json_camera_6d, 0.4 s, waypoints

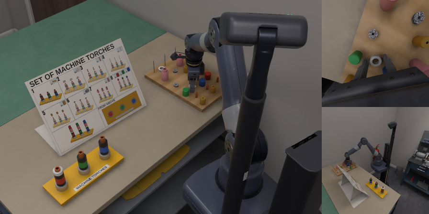R 134 -92 1754, 0 73 68, 2 -68 73, 45. Base. Camera 1147, 0 -74 -67
{"arm": {"position": [0.134, -0.092, 1.754], "rotation": [-1.000, -0.013, 0.009, 0.015, -0.680, 0.733], "gripper": 0.045}, "base": [0.000, 0.000, 0.000]}

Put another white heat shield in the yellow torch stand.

{"arm": {"position": [0.134, -0.093, 1.754], "rotation": [-1.000, -0.013, 0.008, 0.015, -0.680, 0.733], "gripper": 0.000}, "base": [0.000, 0.000, 0.000]}
